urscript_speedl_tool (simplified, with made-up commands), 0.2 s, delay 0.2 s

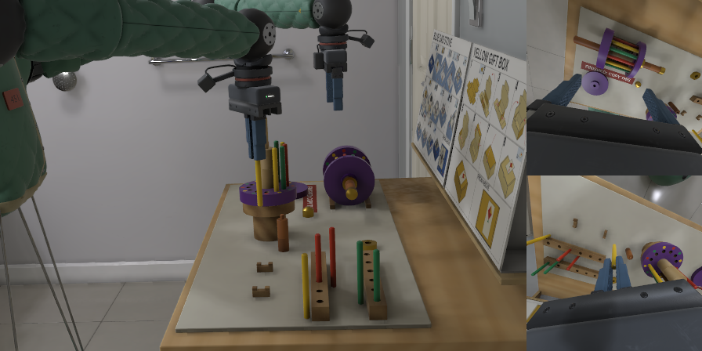R -26 286 1249, 0 100 -1, -49 1 87, 8. L 152 266 1655, 0 100 0, 4 0 -100, 110. Camera 509, -1 26 97, 100 5 0

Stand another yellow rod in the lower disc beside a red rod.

right: speedl(in_tool([-0.072, 0.230, -0.025, 0.01, 0.00, 0.07]), a=5)
right: rq_move(255)
left: speedl(in_tool([0.000, 0.000, 0.000, 0.00, 0.00, 0.00]), a=5)
left: rq_move(0)
